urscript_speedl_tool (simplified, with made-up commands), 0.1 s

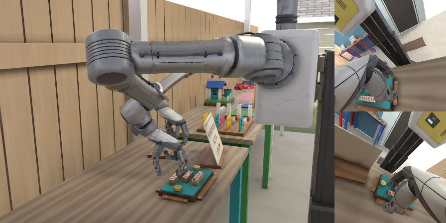R 34 405 1302, 0 100 0, 82 0 -58, 47, tips 13 19 134, 26 83 135, 7 82 135, -11 44 71. L 1 414 993, 0 100 0, -100 0 -6, 45, tips 14 -20 134, 26 -81 136, 7 -81 135, -11 -43 71. Base. Camera 543, 0 21 98, 100 1 0

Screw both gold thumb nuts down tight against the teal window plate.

halt
